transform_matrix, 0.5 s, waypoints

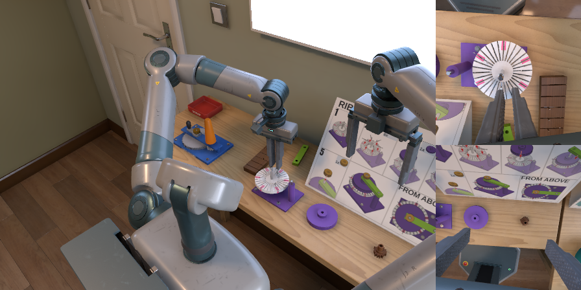R 509 -102 275, 0 0 -100, 0 -100 0, 128. L 497 217 85, 0 0 -100, -28 96 0, 13. Camera -167 -434 944, 44 64 -63, 76 -64 -11
right matrix: 1.000 0.000 -0.002 0.509 0.000 -1.000 -0.002 -0.102 -0.002 0.002 -1.000 0.275; gripper: 0.128
left matrix: -0.960 -0.279 0.000 0.497 -0.279 0.960 -0.002 0.217 0.000 -0.002 -1.000 0.085; gripper: 0.013

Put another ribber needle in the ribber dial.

right matrix: 1.000 -0.001 -0.001 0.508 -0.001 -1.000 -0.002 -0.102 -0.001 0.002 -1.000 0.275
left matrix: -0.453 -0.891 0.004 0.521 -0.891 0.453 0.002 0.276 -0.003 -0.002 -1.000 0.085
